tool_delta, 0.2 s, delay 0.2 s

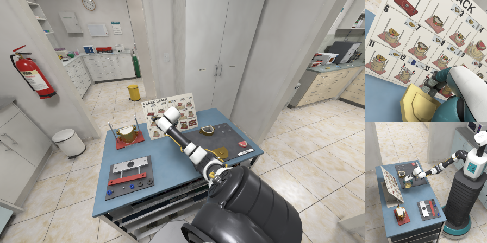R -82 563 624, 0 100 0, -13 0 99, 57, tips 16 9 125, 24 81 126, 7 81 125, -10 42 56, -22 42 51. Base. Head -51 38. Camera 1558, 0 62 79, 100 0 0

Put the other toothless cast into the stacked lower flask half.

R501500500500500500485t501523497i499488499m500489498r500500500l500500500 B530508624
